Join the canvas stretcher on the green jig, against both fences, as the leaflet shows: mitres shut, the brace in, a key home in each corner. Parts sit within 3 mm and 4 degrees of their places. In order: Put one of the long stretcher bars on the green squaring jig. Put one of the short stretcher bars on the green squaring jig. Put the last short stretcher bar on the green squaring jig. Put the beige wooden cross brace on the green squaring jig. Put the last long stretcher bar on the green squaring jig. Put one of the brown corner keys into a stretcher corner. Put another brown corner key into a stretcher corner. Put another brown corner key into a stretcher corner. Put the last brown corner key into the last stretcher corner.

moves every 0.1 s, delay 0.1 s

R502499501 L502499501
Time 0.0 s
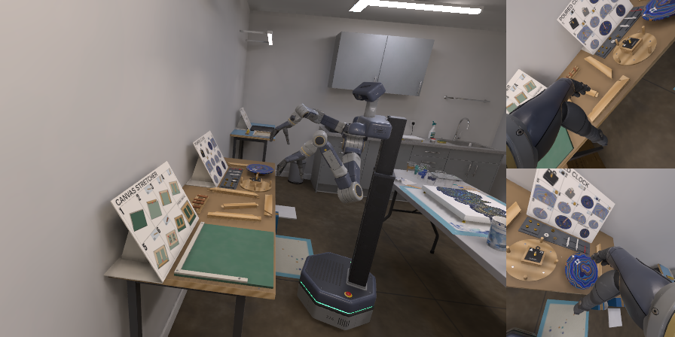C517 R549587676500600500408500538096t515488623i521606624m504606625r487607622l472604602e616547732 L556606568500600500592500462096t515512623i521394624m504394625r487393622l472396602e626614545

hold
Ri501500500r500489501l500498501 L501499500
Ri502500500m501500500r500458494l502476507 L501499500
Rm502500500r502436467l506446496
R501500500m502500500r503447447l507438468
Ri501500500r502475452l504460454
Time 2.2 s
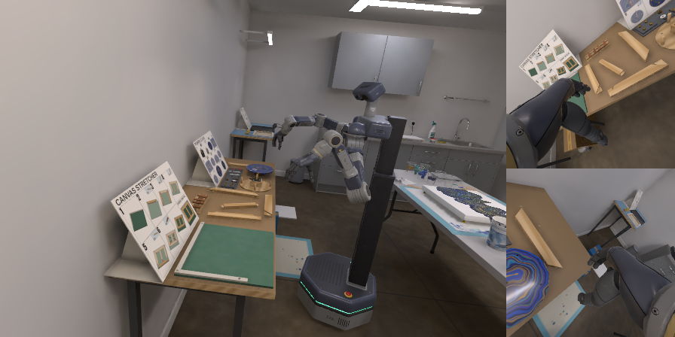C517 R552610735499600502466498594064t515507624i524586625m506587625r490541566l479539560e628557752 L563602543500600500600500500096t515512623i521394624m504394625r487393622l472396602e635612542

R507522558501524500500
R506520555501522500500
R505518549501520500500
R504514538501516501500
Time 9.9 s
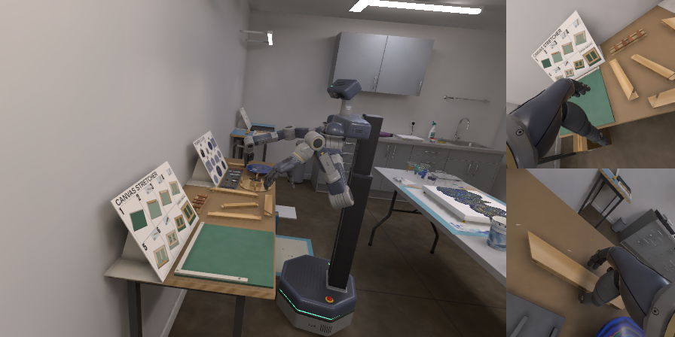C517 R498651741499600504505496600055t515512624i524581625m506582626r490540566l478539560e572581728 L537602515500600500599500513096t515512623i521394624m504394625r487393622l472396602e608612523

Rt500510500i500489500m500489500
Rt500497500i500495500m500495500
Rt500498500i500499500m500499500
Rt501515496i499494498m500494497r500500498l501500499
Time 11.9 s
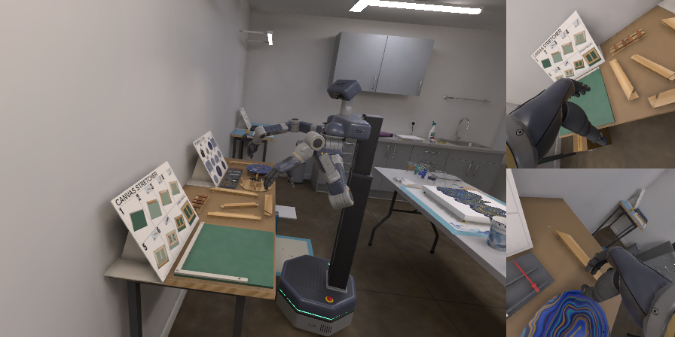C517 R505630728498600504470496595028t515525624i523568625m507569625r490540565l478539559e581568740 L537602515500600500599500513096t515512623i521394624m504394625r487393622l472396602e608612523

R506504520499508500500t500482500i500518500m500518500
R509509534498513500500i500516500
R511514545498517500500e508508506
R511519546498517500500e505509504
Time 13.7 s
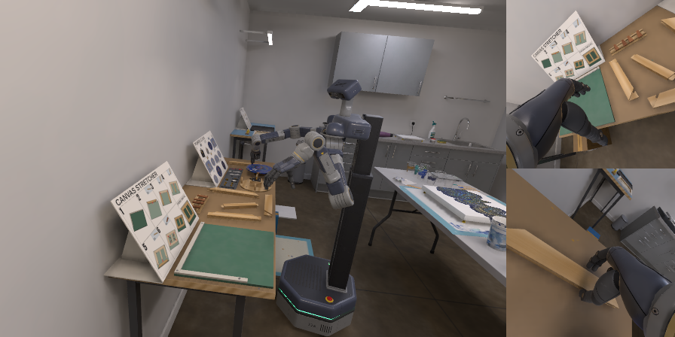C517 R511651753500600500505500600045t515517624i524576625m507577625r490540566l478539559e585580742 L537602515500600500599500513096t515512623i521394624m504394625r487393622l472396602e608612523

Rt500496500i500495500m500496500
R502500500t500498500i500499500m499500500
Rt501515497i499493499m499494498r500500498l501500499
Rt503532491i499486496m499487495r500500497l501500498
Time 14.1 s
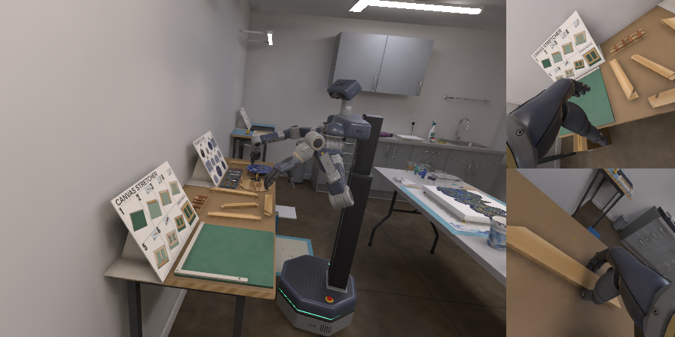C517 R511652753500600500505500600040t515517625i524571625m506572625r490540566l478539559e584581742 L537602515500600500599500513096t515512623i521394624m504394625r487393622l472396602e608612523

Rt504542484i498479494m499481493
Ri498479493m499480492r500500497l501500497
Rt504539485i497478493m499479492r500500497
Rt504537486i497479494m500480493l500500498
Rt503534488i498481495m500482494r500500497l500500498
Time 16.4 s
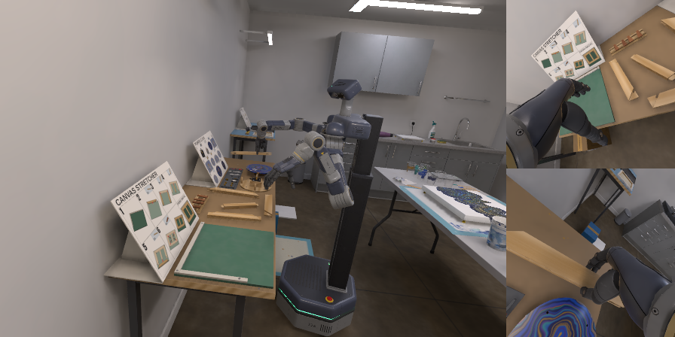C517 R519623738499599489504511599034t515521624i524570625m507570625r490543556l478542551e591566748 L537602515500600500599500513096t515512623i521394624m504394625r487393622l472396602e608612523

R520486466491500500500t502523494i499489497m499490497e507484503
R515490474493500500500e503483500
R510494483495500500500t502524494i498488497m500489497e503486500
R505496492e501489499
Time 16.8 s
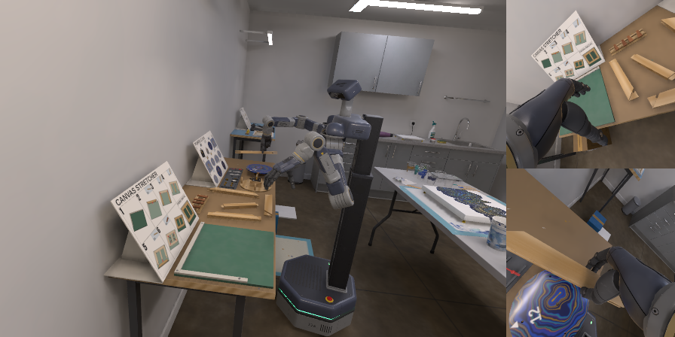C517 R527618724499597477504523597035t515521624i524570625m506570625r490543556l478542551e594561749 L537602515500600500599500513096t515512623i521394624m504394625r487393622l472396602e608612523

hold
hold
R501499500
hold
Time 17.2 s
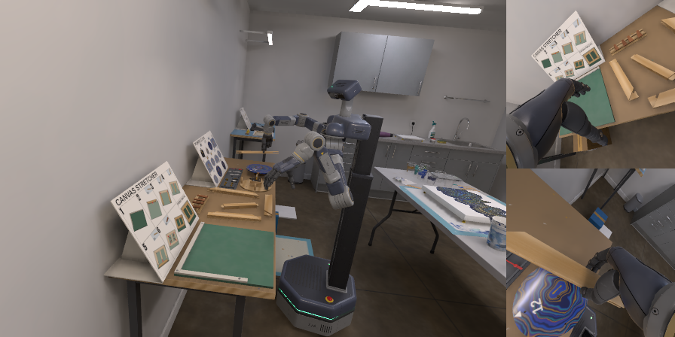C517 R528617722499597475504525597035t515521624i523570625m507570625r490543556l478542551e594558749 L537602515500600500599500513096t515512623i521394624m504394625r487393622l472396602e608612523

B500503500
B499509500
B498516500
B497522500
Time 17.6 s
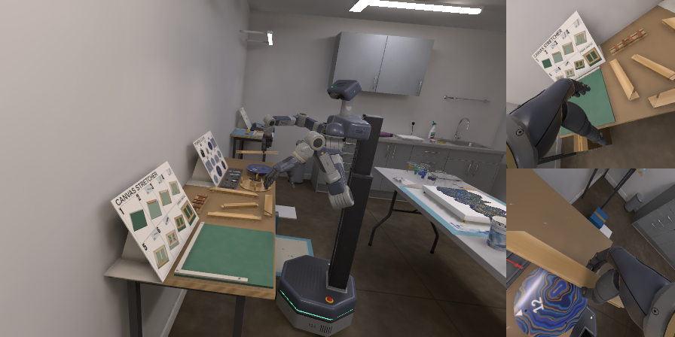C517 R528617721499597475504525597035t515521624i523570625m507570625r490543556l478542551e594558747 L537601514500600500599500513096t515512623i521394624m504394625r487393622l472396602e607612521

B497527500
B496533500
B496539500
B495544500
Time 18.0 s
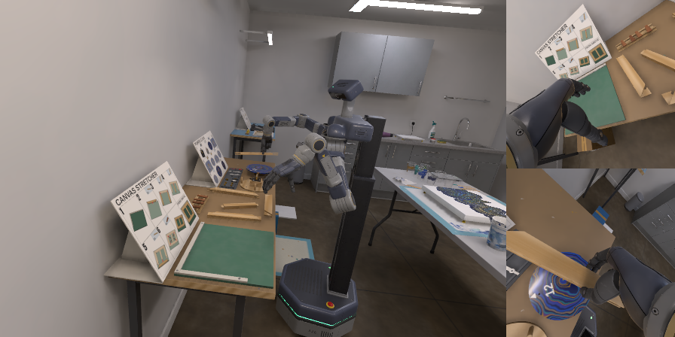C517 R527617709499597475504525597035t515521624i523570625m507570625r490543556l478542551e592558736 L535602502500600500599500513096t515512623i521394624m504394625r487393622l472396602e606612510

B494548500
B494553500
B494557500
B493560500
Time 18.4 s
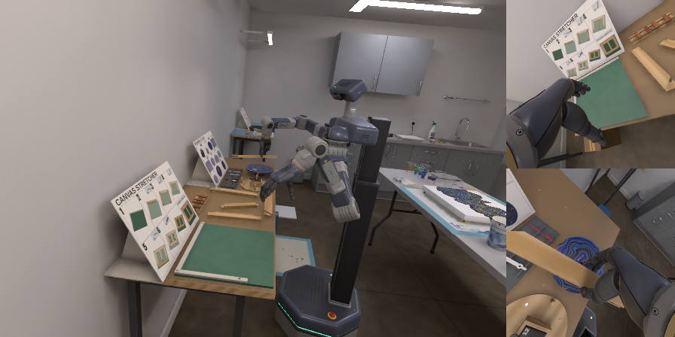C517 R523617688499597475504525597035t515521624i523570625m507570625r490543556l478542551e589558715 L532602481500600500599500513096t515512623i521394624m504394625r487393622l472396602e603612489

B492563501
B492565501
B492567500
B492568500
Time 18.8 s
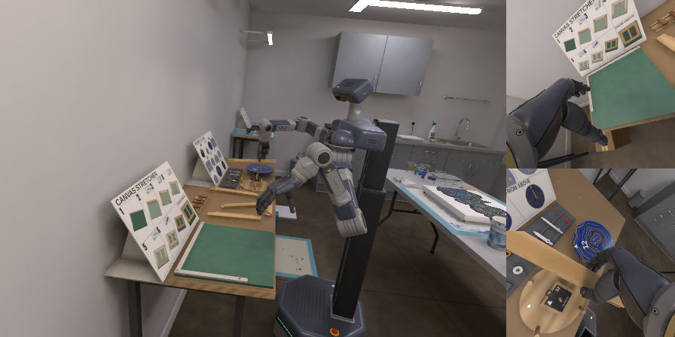C517 R519617661499597475504525597035t515521624i523570625m507570625r490543556l478542551e585558688 L528602454500600500599500513096t515512623i521394624m504394625r487393622l472396602e599612462

B492568500
B493568500
B493568500
Rt503524494 B492566500
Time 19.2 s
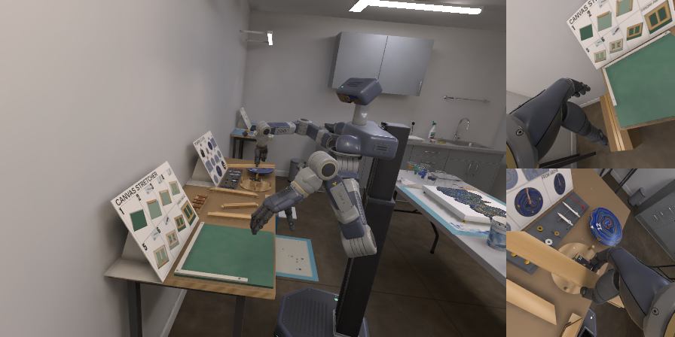C517 R515617631499597475504525597035t515521624i523570625m507570625r490543556l478542551e581558658 L524602424500600500599500513096t515512623i521394624m504394625r487393622l472396602e594612432

B492564500
B493562500
B493559500
B493556500
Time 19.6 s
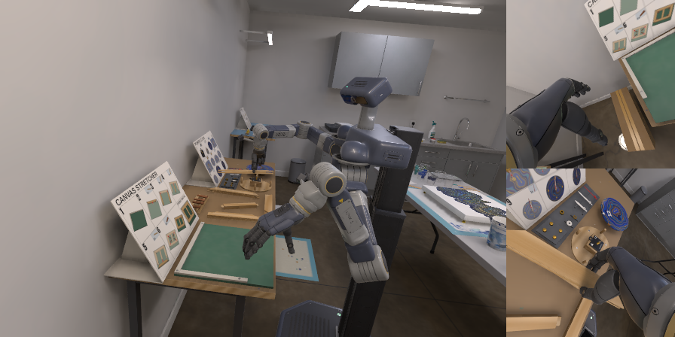C517 R511617602499597475504525597035t516521624i523570625m507570625r490543556l478542551e576558630 L519602396500600500599500513096t515512623i521394624m504394625r487393622l472396602e590612404

B494552500
B495547500
B495542500
B496537500
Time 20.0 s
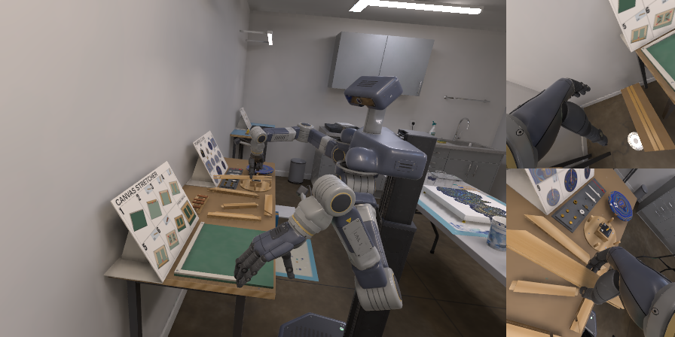C517 R507617579499597475504525597035t516521624i523570625m507570625r490543556l478542551e573558607 L516602373500600500599500513096t515512623i521394624m504394625r487393622l472396602e587612381

B497531500
B497526501
B497520500
B498513500
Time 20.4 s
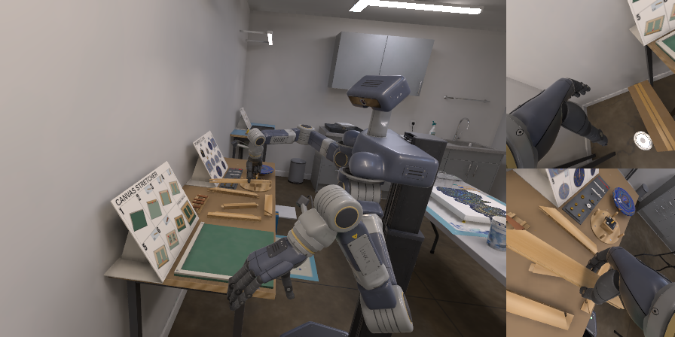C517 R505617565499597475504525597035t516521624i523570625m507570625r490543556l478542551e571558593 L514602359500600500599500513096t515512623i521394624m504394625r487393622l472396602e585612367

B499507500
hold
hold
hold
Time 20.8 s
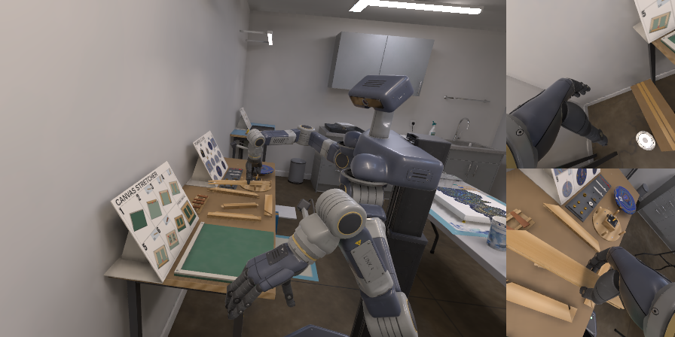C517 R505617562499597475504525597035t516521624i523570625m507570625r490543556l478542551e571558589 L514602355500600500599500513096t515512623i521394624m504394625r487393622l472396602e584612363

hold
Rt501524493i499488497
hold
hold
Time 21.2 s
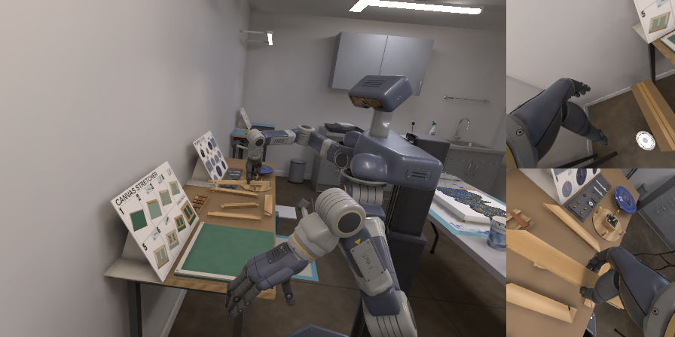C517 R505617562499597475504525597035t516521624i523570625m507570625r490543556l478542551e570558589 L514602355500600500599500513096t515512623i521394624m504394625r487393622l472396602e584612363

Rt501526493i499487497m499488496
hold
hold
hold
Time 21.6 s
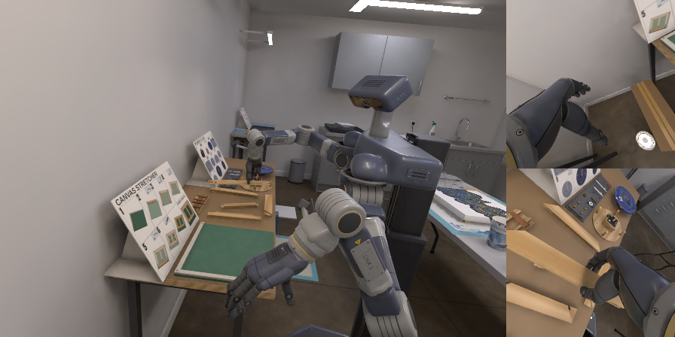C517 R505617562499597475504525597035t516521624i524570625m506570625r490543556l478542551e570558589 L514602355500600500599500513096t515512623i521394624m504394625r487393622l472396602e584612363

Li501500500r500508501l500501501
Li502500500m501500500r500538496l502520507
Lm502500500r502563471l505552499
Li502500500r502555450l507563472
Lr502529451l505543453
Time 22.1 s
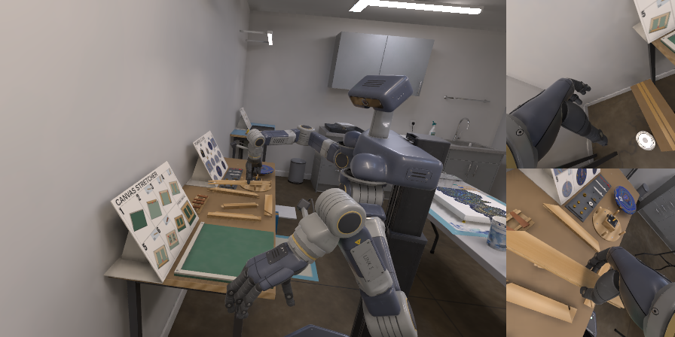C517 R505617562499597475504525597035t515521624i524570625m506570625r490543556l478542551e570558589 L514602355500600500599500513096t515512623i523395624m505394625r487431617l473418609e584612363

Lr501506474l502516460
Ll500501483
Lr501500498l501500497
R501498496497500501500 L500498507500503502500t500492501i500511501m500508500r500500496l501499497
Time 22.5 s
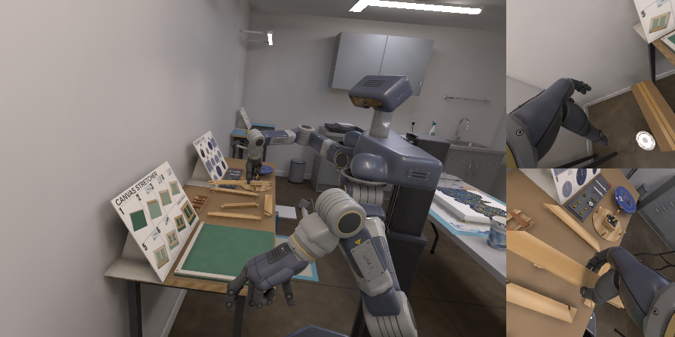C517 R505617562499597475504525597035t515521624i524570625m506570625r490543556l478542551e570558589 L514602355500600500599500513096t515512623i524395624m506394625r490460570l478462563e584612363

R500496489491501501500 L497496519500509505500t500488501i500515501m500512500
R499495482484502501500t501524494 L495494532500516508500t500488501i500514500m500512500
R497494477479503502500 L492492543501521511500t500488500i500504500m500512500l500500499
R497494473476503503500 L490492549502524513500t500494500i500504500m500505500
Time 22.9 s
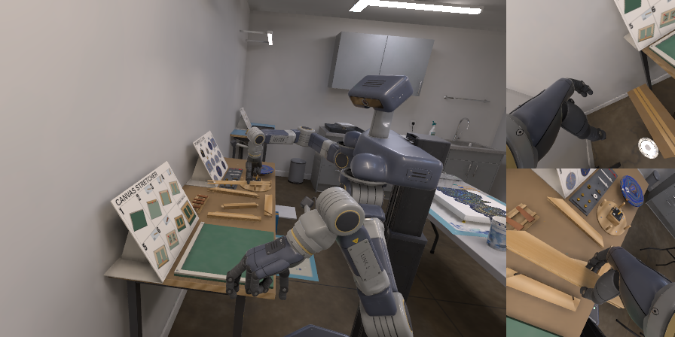C517 R504615557498593463505537593035t515521624i524570625m506570625r490543556l478542551e571561590 L512600362493600500600507500080t515501624i524409625m506404625r490460566l479461560e583615365

R497494472475503504500e506519504 L490492551503526514500t500495500m500505500e491513512
R497494471475503504500e507519504 L490491551505526513500t500496500i500504500m500501500
R498493471475503504500 L490491550506526512500t500489500i500506500m500505500r500499498l500500498
R498494471476503504500t501524494i498488497m500489496 L489492549508526512500t500499500i500501500m500501500r500499500l501500500
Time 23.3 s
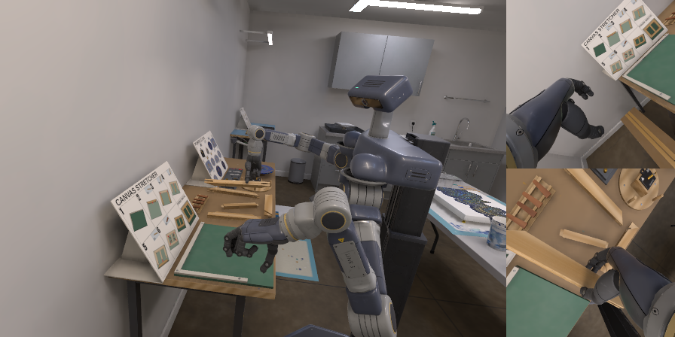C517 R503612543493573432507568573035t515521624i524570625m506570625r490543556l478542551e573569592 L505597384475596509590526464067t515494624i524413625m506411625r490460566l479461560e578620369

R497495470476503504500 L488492549509525511500t500502500i500499500
R497495470475503505500 L488492549510525510500r500500501l500500501
R497495470475503505500 L488492549511526510500e480505513
R497495469476503505500 L487492549511525509500e479503513
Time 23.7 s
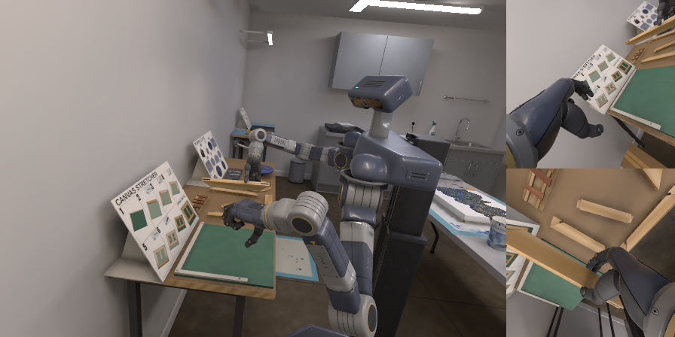C517 R501609529486543411507590543035t515521624i523570625m506570625r490543556l478542551e576582592 L498593407468589532564545438064t515493624i524413625m506413625r490459566l479461560e570624375

R497495468476503506500 L487492549512525507500e475501513
R498495468476503506500 L486493549513525506500
R498495469476503506500 L486493548513525505500
R497495468476503506500 L486492549513525504500
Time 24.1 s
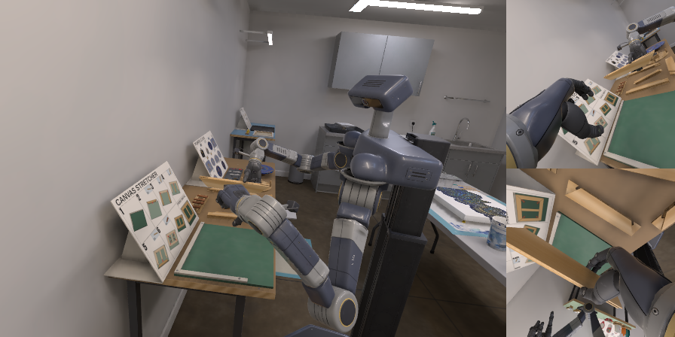C517 R500606515480507402502600507035t515521624i523570625m506570625r490543556l478542551e580598588 L491589429475578558532563429066t515493624i524413625m506412625r490460566l478461560e559625380

R497496467476503507500e507537479 L485492550514525503500
R497496468477503507500e507535476 L485493550514525501500
R498495469478503507500 L486494550514524500500
R498496474482502506500 L489497549512521499500
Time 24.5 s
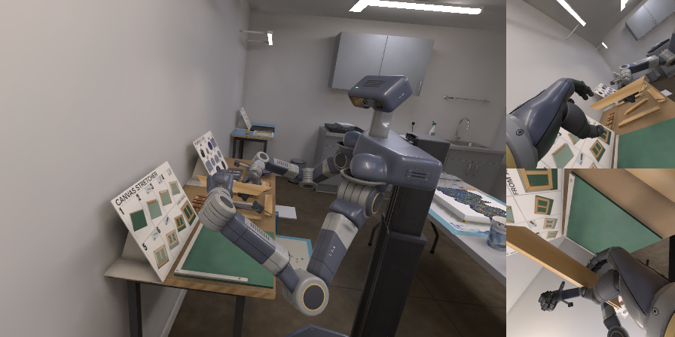C517 R498602501477471407493596472035t515521624i523570625m506570625r490543556l478542551e583615579 L484586451499563578502578437066t515493624i524413625m506412625r490460566l478461560e542621388

R499497482487502504500 L494502546509517499500e473489528
R500498489493501502500 L500507542506511499500e484495523
R502499495497500501500 L505511537504506499500e493502519
R502499499 L508512529502503500500
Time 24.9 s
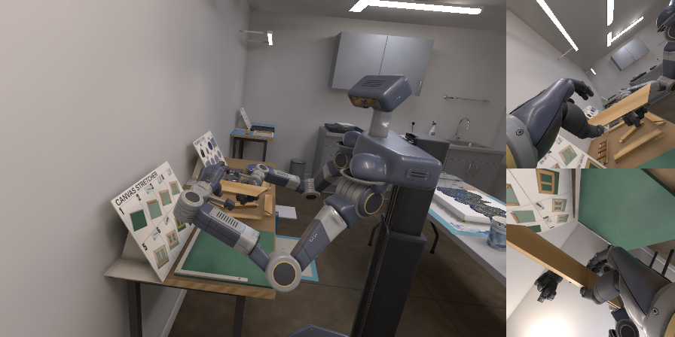C517 R497600492477451416487587453035t515521624i523570625m506570625r490543556l478542551e585624570 L481586471521551583488586450066t515493624i524413625m506412625r490460566l478461560e530616399

R501499500 L507510520
L505507512
L503504505
hold
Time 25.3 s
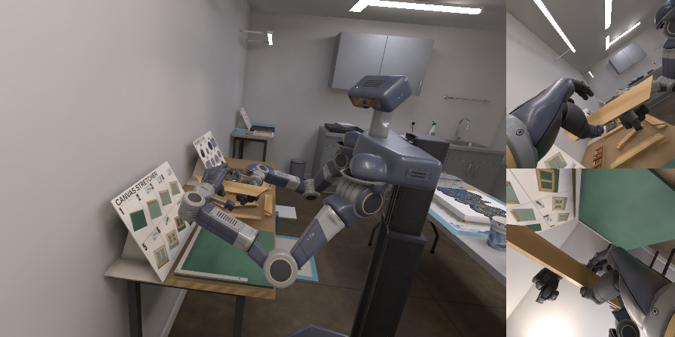C517 R497600492477450416487587452035t515521624i523570625m506570625r490543556l478542551e585625570 L483591481523550584486587452066t515493624i524413625m506412625r490460566l478461560e530619404

L501499500
hold
hold
L503503505501500499500
L504507511503499497500
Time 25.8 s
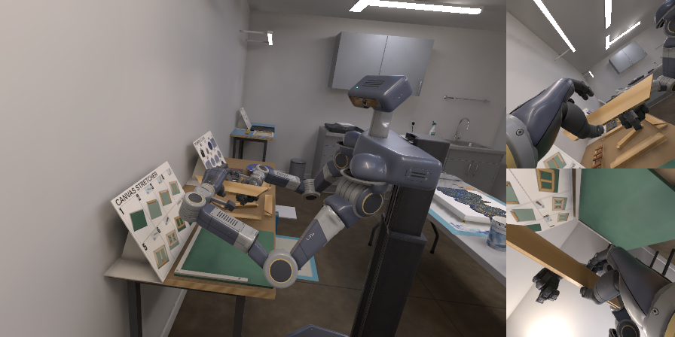C517 R497600492477450416487587452035t515521624i523570625m506570625r490543556l478542551e585625570 L483591482523550584486587452066t515493624i524413625m506412625r490460566l478461560e530619404

L505509515503499497500
L505509515502500498500
L505508514
L505506511501500500500
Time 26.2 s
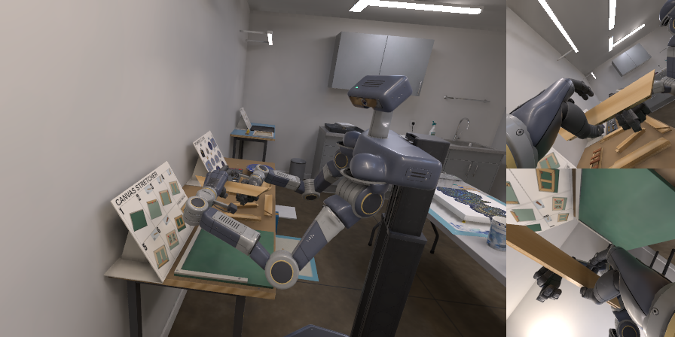C517 R497600492477450416487587452035t515521624i523570625m506570625r490543556l478542551e585625570 L484595488524546586490589455066t515493624i524413625m506412625r490460566l478461560e532622407

L504503507
L503502505
hold
hold
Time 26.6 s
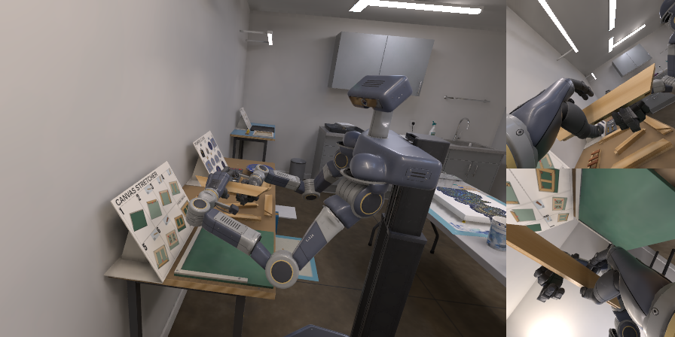C517 R497600492477450416487587452035t515521624i523570625m506570625r490543556l478542551e585625570 L485597491524545586490589456066t515493624i524413625m506412625r490460566l478461560e533623409

L501499500
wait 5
L501500499
hold
hold
L502499499
hold
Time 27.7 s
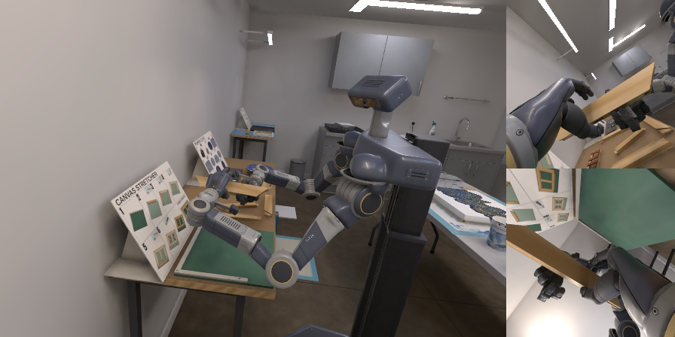C517 R497600492477450416487587452035t515521624i523570625m506570625r490543556l478542551e585625570 L485597492524545586490589456066t515493624i524413625m506412625r490460566l478461560e533623409

Lt500495500i500504500m500504500
L501500501t500488500i500512500m500512500
L501500502t500488500
Lt500489500i500512500m500512500
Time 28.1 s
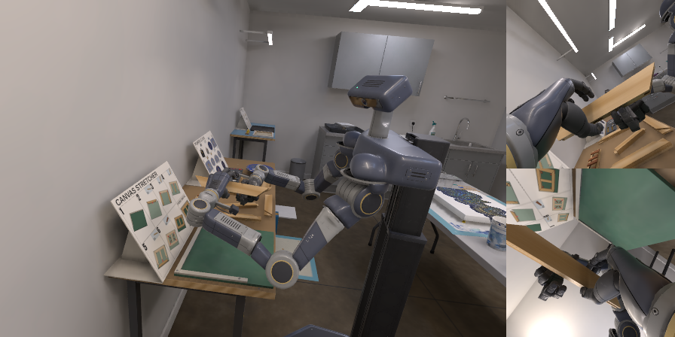C517 R497600492477450416487587452035t515521624i523570625m506570625r490543556l478542551e585625570 L485597492524545586490589456052t515487624i524420626m506419625r490460566l478461560e533624409

Lt500490500i500505500
Lt500503500i500505500m501505500
Lt500501500i500501500m501500500
Lt501486497i499508499m500507498r500500499l501500499
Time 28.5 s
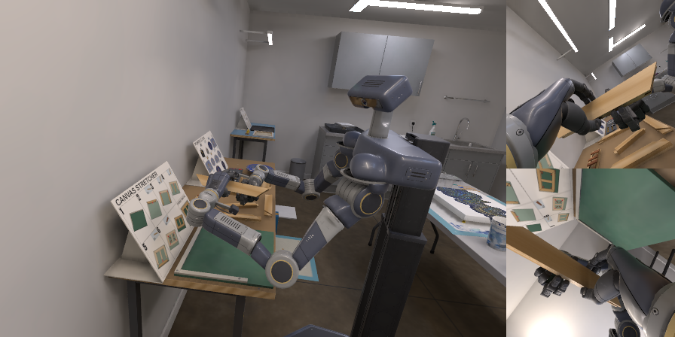C517 R497600492477450416487587452035t514520624i523570625m506570625r490543556l478542551e585625570 L485597492524545586490589456039t515482625i524428626m506428626r490460566l478461560e533624410

Lt503467491i498516496m499515495r500500497l501500497
Lt504458484i498522493m499520492
Lt504460485i498520493r500500497
Lt504462486i498520494m499519493r500500497l501500497
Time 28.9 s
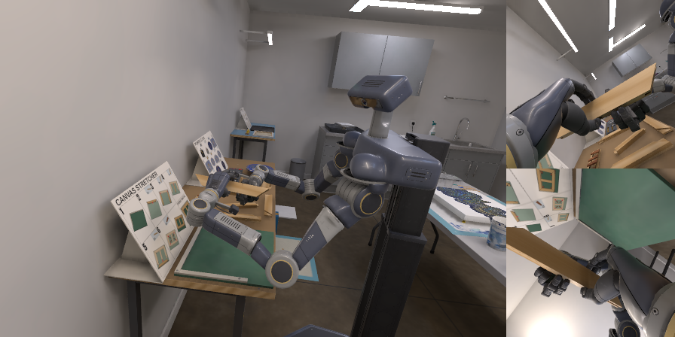C517 R497600492477450416487587452035t514520624i523570625m506570625r490543556l478542551e585625570 L485597492524545586490589456033t515479624i524431625m506430625r490460563l479461557e533624410

Rt503525494 Lt503465488i497519495m499517494
Rt502519496i499491498m499492498 Lt503471491i498515496m499514495r500500497
Rt501506499i500497499m500497499 Lt502475493i498513496m500512496r500499497l500500498
R501500500500500501500t500499500i500501500m500501500 Lt502480495i499510497m500509497l500500498
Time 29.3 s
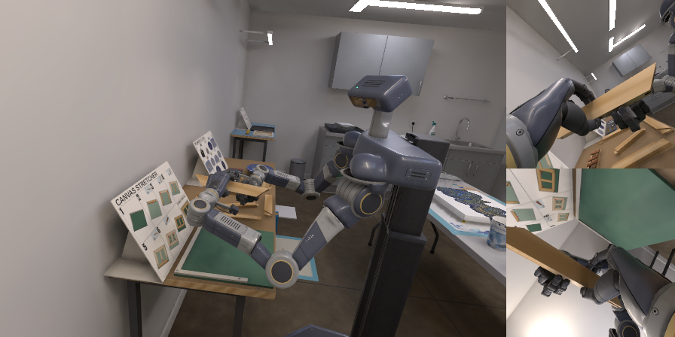C517 R497600492477450416487587452035t515520624i523570625m506570625r490543556l478542551e585625570 L485597492524545586490589456033t515479624i524431626m506430625r490460560l479461555e533624410

Rt500498500i500502500m500502500 Lt501483496i499509498m500508498r500499497l500500498
Rt500497500i500503500m500503500 Lt501485497i499508498m500507498l500499498
R502500501t500496500i500504500m500504500 Lt501483497i499509498r500499498
R503502503t500489500i500512500m500511500r500500503l500498504 Lt502479495i499511497m499510497
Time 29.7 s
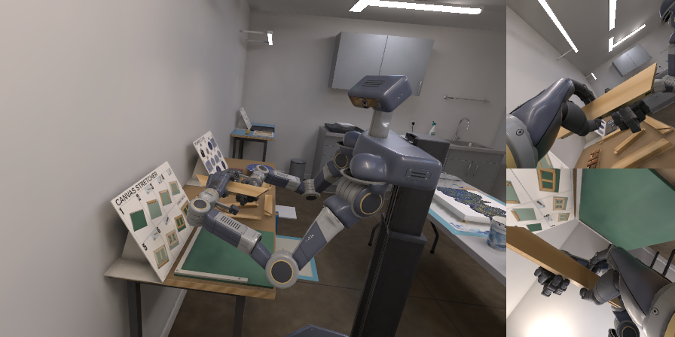C517 R497600492477450417486586452041t515517624i524573625m506573625r490543556l478542551e585625570 L485597492524545586490589456035t515480624i524431625m507430625r490459557l479460552e533624410

R505507511t500489500i500513500m500513500r500499504l500499503 Lt502475494i499512497m499511496r499499499l500499499
R508512521t500492500r500498507l501498506 Lt502474493i498513497m499512496r499499499
R511517532502498499500r500499504 L502499500t502473493r499498499l500499499
R511519537505495499500r500501504l500500503e508493512 L502499500499499500500
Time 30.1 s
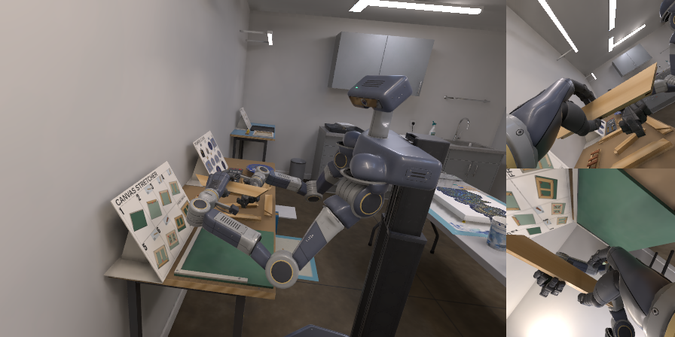C517 R499605499477450416487587452064t515507624i524586625m506586625r490541561l478540556e589626569 L485597492524545586490589456034t515480624i524431625m506431625r490458556l478459551e533624410

R507514535513489498500r500500502l500500502 L500502497496495501500
R502508529520483496500r500500502l500500502 L499505494492490502500t503475493
R499503523524480497500 L498507491488485503500e513505482
R498500520525479499500r500499501 L498509489485482502500t502476494i499512497m500511497e514504479
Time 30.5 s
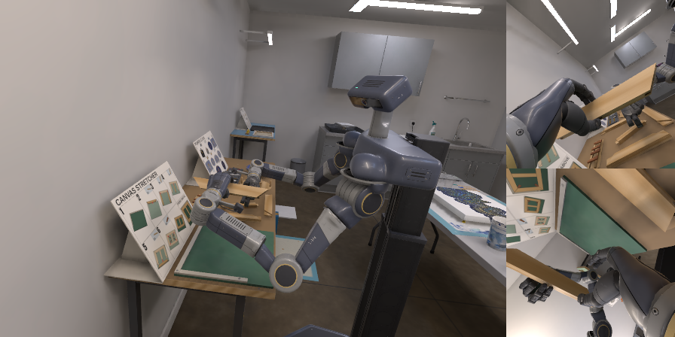C517 R501611513493471405497596471065t515506624i524586625m506587625r490541564l478539559e585617578 L484599491514553584494585447034t515480624i523431626m506431625r489457556l478459551e535625407

R498499518525479501500r500499501 L498509488484481501500
R497499517525479502500 L498510489484481501500
R497500517524479504500r500500501 L497509490484482500500t502478495i499511497m499510496
R498500516524479506500r500500501 L496509491484482498500t501479495
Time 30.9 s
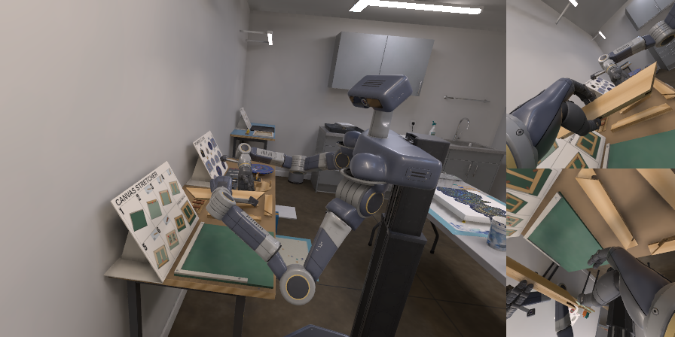C517 R501613521524508403498600507065t515506624i524586625m506587625r490540565l478539559e568596582 L482604485492572569511570429034t515480624i524431626m507430626r489457556l478459551e542627399

R498500516524480508500 L496510491484481497500t501480495i499510497
R498500515523480510500e483468494 L496510491485481496500m500509497
R500501515522479512500e490471497 L496510491485481495500t502479495i499510497
R500501515521479514500e494476499 L496510491485481494500t502476494i499512497m500510497
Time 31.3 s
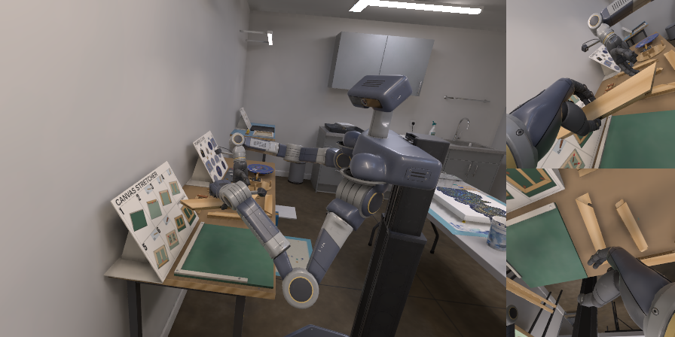C517 R500615529548543424477590537065t515506624i524586625m506587625r490540566l478539559e558581580 L479610480481586547536551422034t515480624i524431625m506431625r489457556l478459551e543626395

R500501515519480515500e500483502 L494511492486480494500t502473493i498513497m500512496
R501502515518480516500e506486506 L493513493488479493500
R502502515517480518500e511489510 L492515494490479493500
R503502515516480519500e516491513 L491516495491478493500t502474493
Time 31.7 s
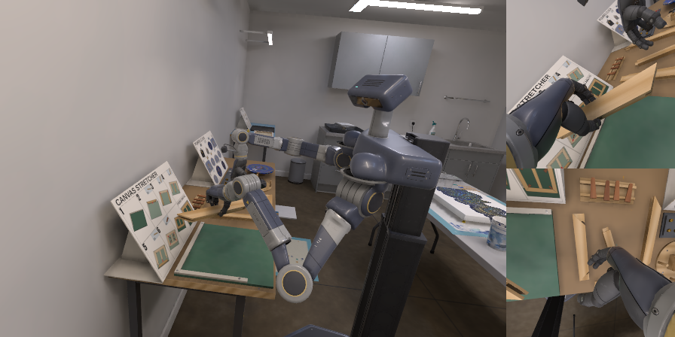C517 R500617537552573456444568546065t515506624i524586625m506587625r490540566l478539559e558572581 L476616476480595523564530429034t515480624i523431626m507431625r489457556l478459551e539622394

R503502515514479520500 L490518496493477493500t502475494i499512497m499511496
R503502515512479521500 L489519497495477494500
R504503516510480522500 L488521497496477494500t502477495
R504504516509480523500 L488521498496477494500i499511497m499510497
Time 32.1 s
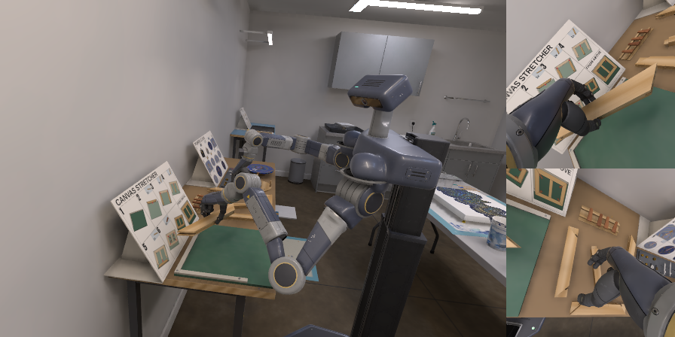C517 R500619545535593486414537534065t515506624i524586625m506587625r490540566l478539559e567570588 L472624474486599509587517453034t515480624i524431626m507430625r489457556l478459551e535621399

R504504515507482522500e540513517 L488522498497477494500t502478495e490498516
R504503513504484519500e539514514 L488522498498477495500t502479495i499510497e491498515
R504502509502488514500 L490526498499481496500m500509497
R503500506501493509500 L493529498499487497500
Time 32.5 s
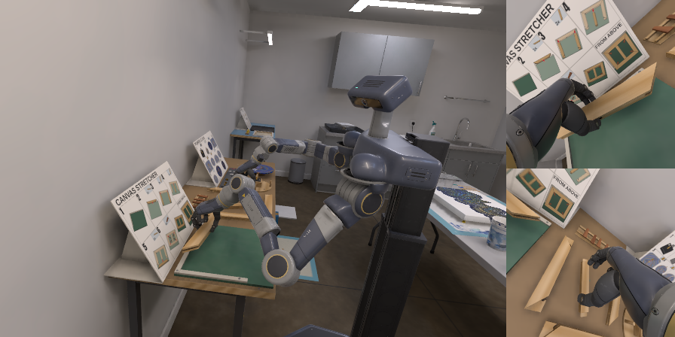C517 R500621552506600499401506511065t515506624i524586625m506587625r490540566l478539559e584576596 L466635472493600501599507485034t515480624i524431625m506430625r489457556l478459551e531621405

R501500502501497504500 L497525498499493498500
R501500500500499501500 L500517499t502477494i498511497m500511496
L500509499i498512497
L501503499t502476494m499511496
